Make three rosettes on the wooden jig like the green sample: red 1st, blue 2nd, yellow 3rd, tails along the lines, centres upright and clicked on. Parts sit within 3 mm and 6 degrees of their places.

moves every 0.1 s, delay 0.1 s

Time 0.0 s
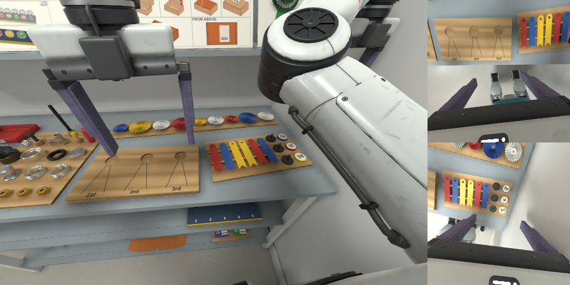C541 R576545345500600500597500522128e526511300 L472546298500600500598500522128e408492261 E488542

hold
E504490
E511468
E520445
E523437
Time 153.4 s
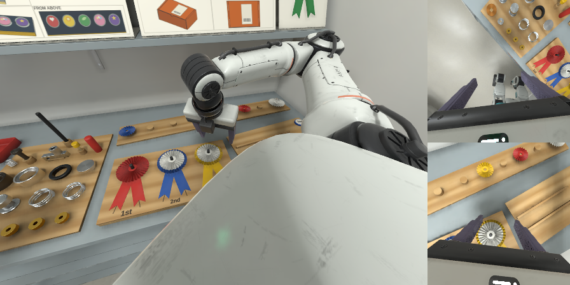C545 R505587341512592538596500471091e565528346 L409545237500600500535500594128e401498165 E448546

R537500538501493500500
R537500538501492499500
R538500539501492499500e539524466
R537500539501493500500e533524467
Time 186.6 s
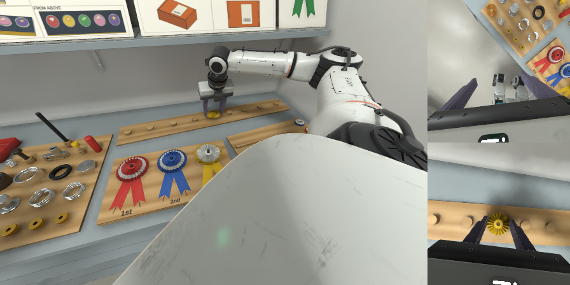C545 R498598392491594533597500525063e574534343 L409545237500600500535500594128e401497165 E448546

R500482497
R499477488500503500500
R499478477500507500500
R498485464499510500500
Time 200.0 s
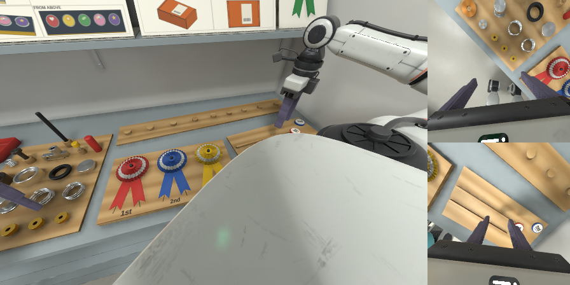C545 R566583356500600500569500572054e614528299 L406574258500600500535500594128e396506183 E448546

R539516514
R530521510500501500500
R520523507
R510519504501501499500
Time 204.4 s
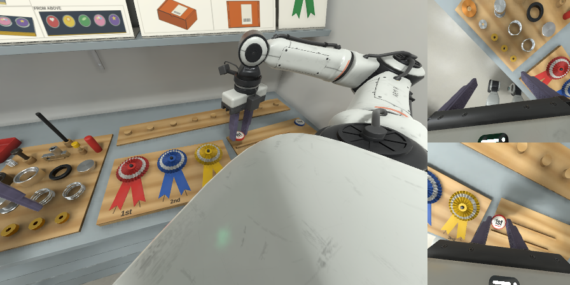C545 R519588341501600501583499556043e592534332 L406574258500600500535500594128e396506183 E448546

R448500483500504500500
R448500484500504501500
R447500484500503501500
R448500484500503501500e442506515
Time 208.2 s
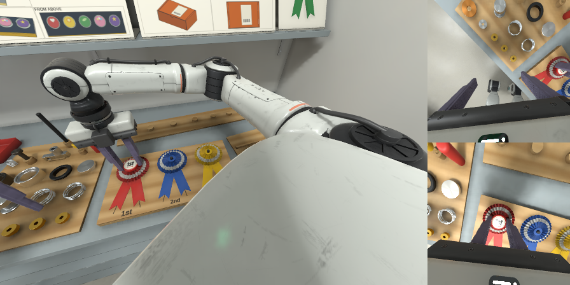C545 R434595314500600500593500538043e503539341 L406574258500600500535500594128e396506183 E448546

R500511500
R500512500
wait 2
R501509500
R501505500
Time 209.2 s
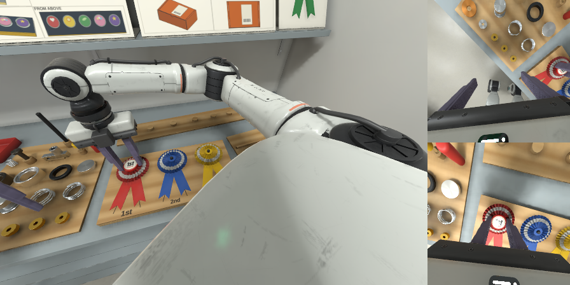C545 R434594314500600500593500538043e504539341 L406574258500600500535500594128e396506183 E448546

R500498500
hold
hold
hold
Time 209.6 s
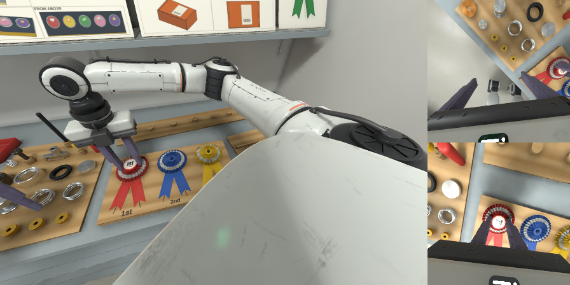C545 R434594314500600500593500538043e503538341 L406574258500600500535500594128e396506183 E448546

R500502500
R500503500500500500512
hold
hold
hold
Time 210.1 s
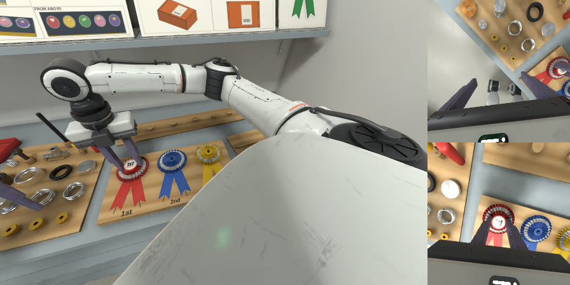C545 R434595314500600500593500538044e503539341 L406574258500600500535500594128e396506183 E448546

R500499500
R501493500
R505487502
R519486507
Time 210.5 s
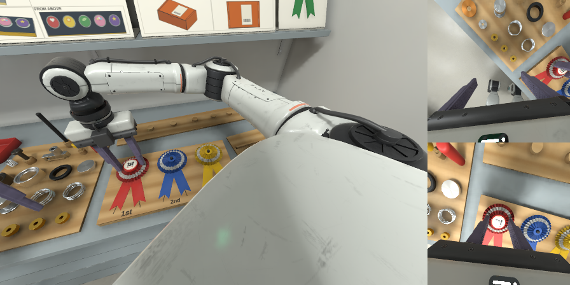C545 R434593314500600500593500538055e504538341 L406574258500600500535500594128e396506183 E448546

R534490513
R544495518499501500500e542498518
R549499519499502499500e549500516
R551500520e552501513
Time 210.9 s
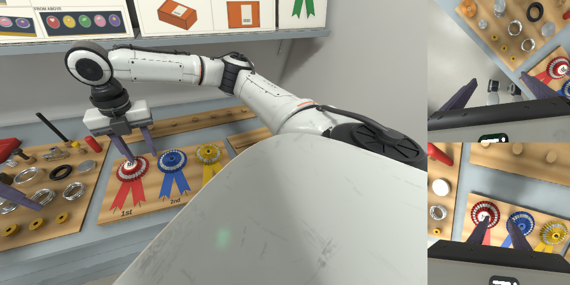C545 R447589319499600500593501537055e516537346 L406574258500600500535500594128e396506183 E448546

R552500520500501499500e553501509
R552500520e555500505
R551501520500501499500
R551501520
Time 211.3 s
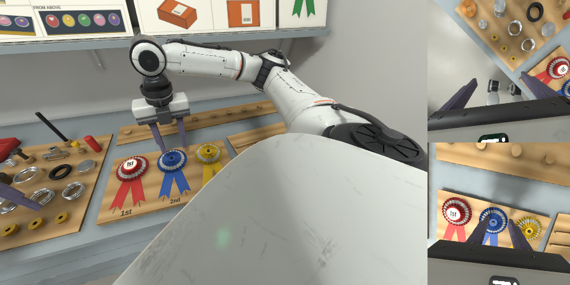C545 R470588328499600500594501535055e540537350 L406574258500600500535500594128e396506183 E448546

R552500520499501499500
R552500520499502499500
R551500520
R551500520500501499500
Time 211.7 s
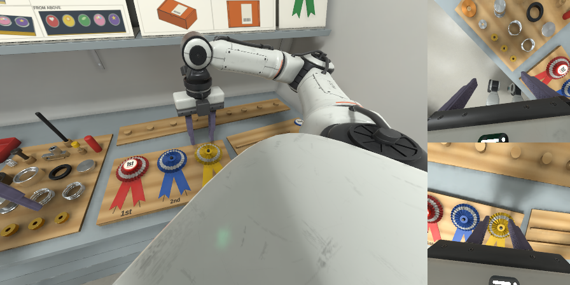C545 R492588337499600500594501533055e566537346 L406574258500600500535500594128e396506183 E448546

R551500520500501499500
R551500520500501499500
R551500520501501499500
R551500520501502499500
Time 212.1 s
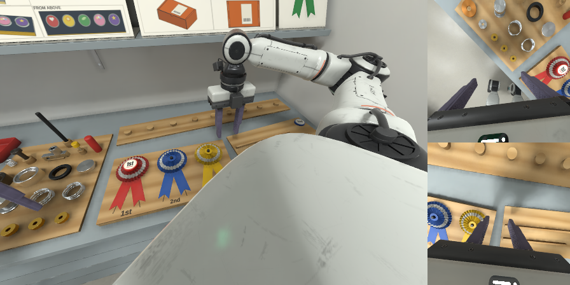C545 R515588346499600499595501532055e588535335 L406574258500600500535500594128e396506183 E448546

R551500520e532500468
R551500520500501499500
R551500520500501499500
R552500520500501499500
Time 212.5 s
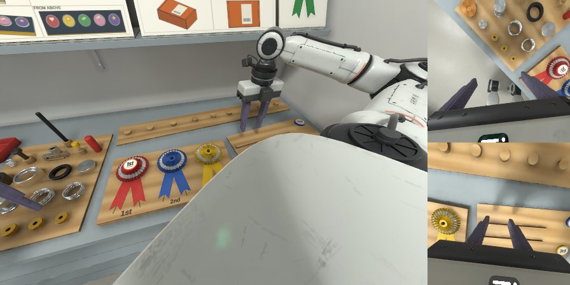C545 R537588355499600500595501530055e603534320 L406574258500600500535500594128e396506183 E448546

R551500520500502499500
R551500520e511501481
R551500520
R551501520501501500500
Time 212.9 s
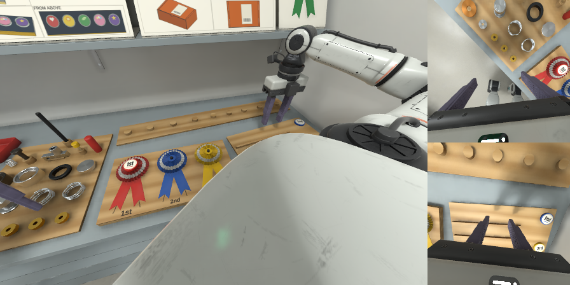C545 R560589364500600499596500528055e610534310 L406574258500600500535500594128e396506183 E448546

R551501520
R551502520500502499500
R549504519e500500500
R541510516501501499500e500504501
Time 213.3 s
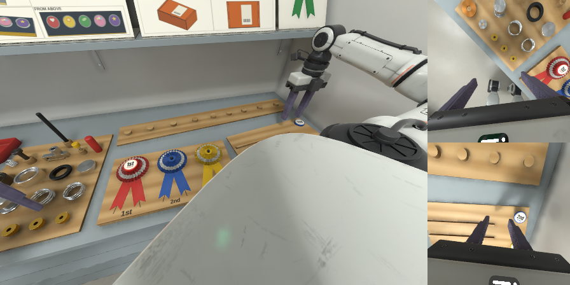C545 R582589373499600499596501527055e612533305 L406574258500600500535500594128e396506183 E448546

R531516513
R519516508
R508514504
R501509502
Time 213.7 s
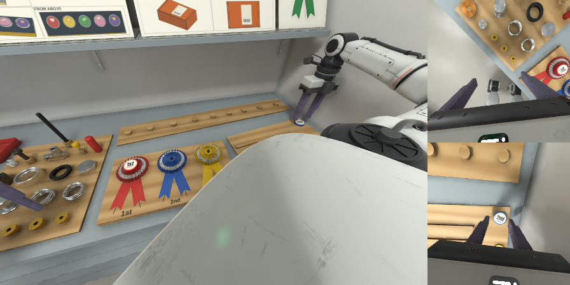C545 R596595378499600499597501526055e612534305 L406574258500600500535500594128e396506183 E448546

R500505500
R500502500
R500501500
hold
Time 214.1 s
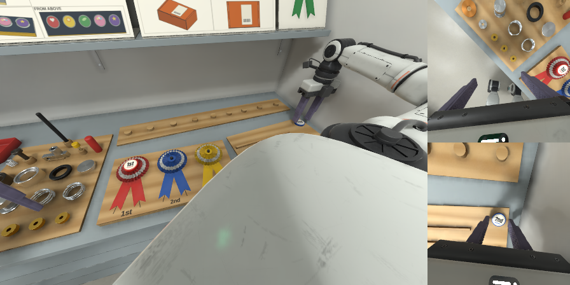C545 R597598379500600500597500526055e612535305 L406574258500600500535500594128e396506183 E448546

hold
R500506500
R500511500
R500510500
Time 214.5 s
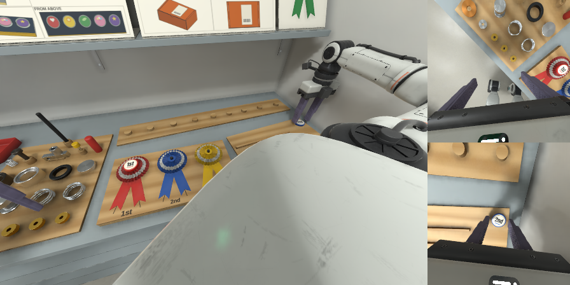C545 R597600379500600500597500526055e612535305 L406574258500600500535500594128e396506183 E448546

R500506500500501500500
R500503500
R500501500500500500500
hold
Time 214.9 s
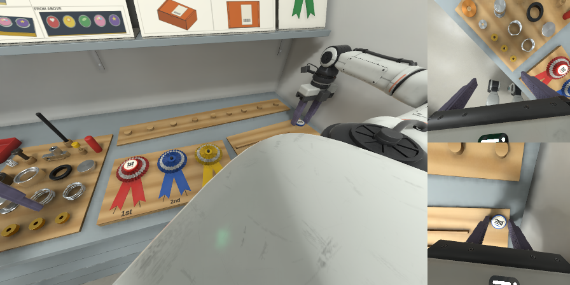C545 R597602379500600500597500525055e612535305 L406574258500600500535500594128e396506183 E448546

R500500500500500500460
R500500500500500500460
R500500500500500500460
R500500500500500500460
R500498500500500500490
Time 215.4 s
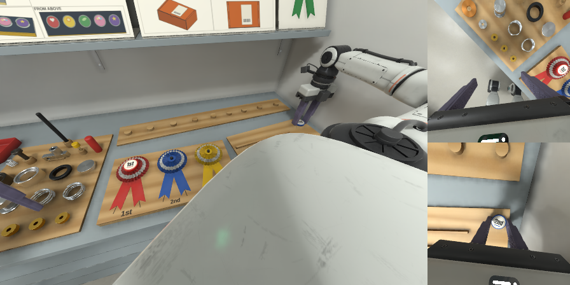C545 R597602379500600500597500525043e612535305 L406574258500600500535500594128e396506183 E448546

R499490500500500500490
R498481499500500500490
R491475496500499500500
R483473493
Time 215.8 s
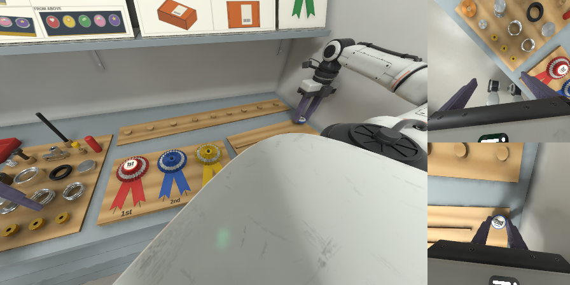C545 R596596378500600500597500525043e612534305 L406574258500600500535500594128e396506183 E448546

R472480488499498500500
R462489484499498500500e500502500
R455495481500498500500e500503500
R452498480500497501500e498501504
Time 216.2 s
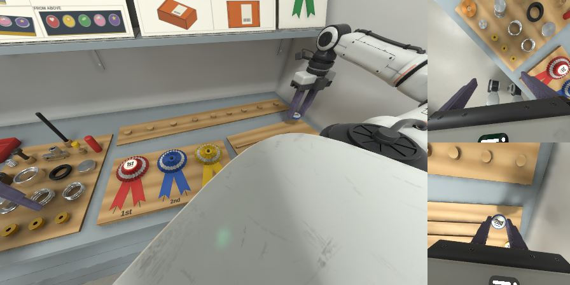C545 R582588372501600500596499528043e612533305 L406574258500600500535500594128e396506183 E448546

R451500479499497501500e497501507
R450501479499498501500e494503513
R450501479499498501500
R450500479499497501500
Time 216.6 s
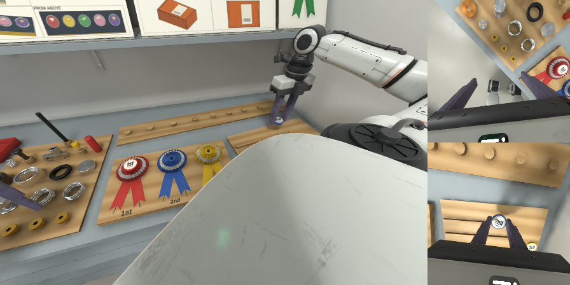C545 R561589363501600500595499531043e611534307 L406574258500600500535500594128e396506183 E448546

R450500479499497501500
R450500479500497501500
R450500480
R450500479499498501500
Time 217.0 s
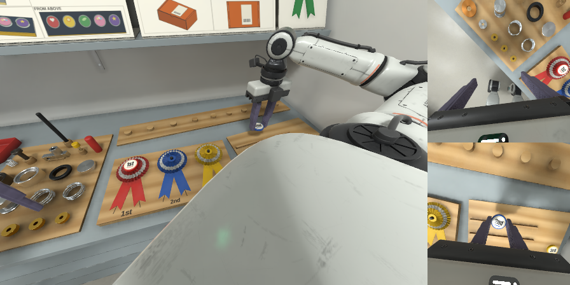C545 R539589354501600501594499535043e605534317 L406574258500600500535500594128e396506183 E448546

R450500479499497501500
R451500480500497500500
R451500479500497500500
R450500479500497501500
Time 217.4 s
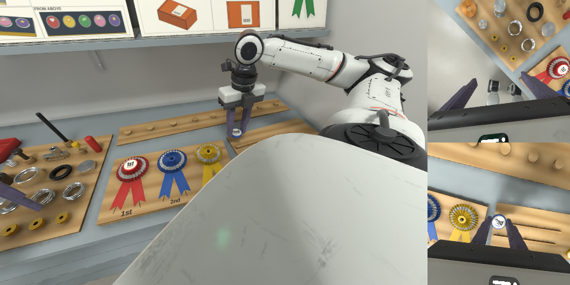C545 R517589344501600500592499539043e592535332 L406574258500600500535500594128e396506183 E448546

R450500479499498501500
R451500480499498501500
R451500480500497501500e448502522
R451500479500497501500e445500517
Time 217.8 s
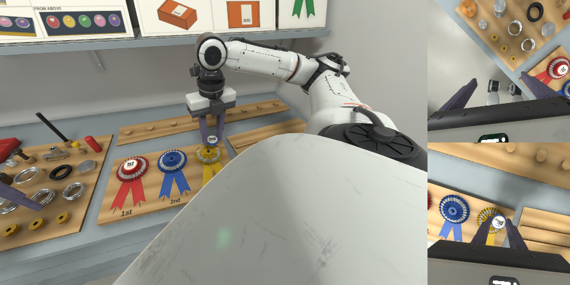C546 R496589335501600500591499542043e571537345 L406574258500600500535500594128e396506183 E448546

R450500479500498501500e445499513
R451500480500498501500
R457501482500498501500
R464503484500498501500
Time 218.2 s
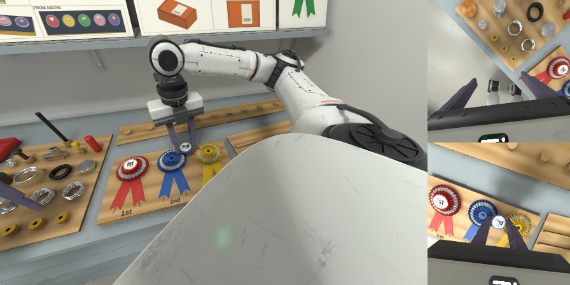C545 R474588326501600500589499546043e546537350 L406574258500600500535500594128e396506183 E448546

R475505489
R486506494
R494505498
R498504500
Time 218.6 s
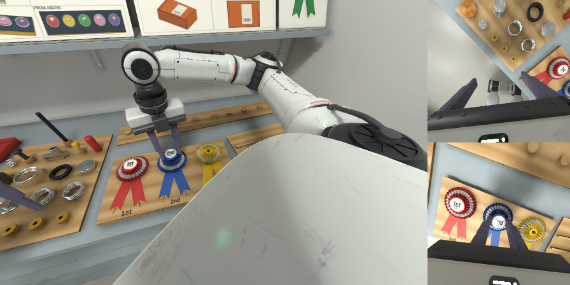C545 R465591322500600500588500547043e533538350 L406574258500600500535500594128e396506183 E448546

R500503500
R500502500
R500501500
hold
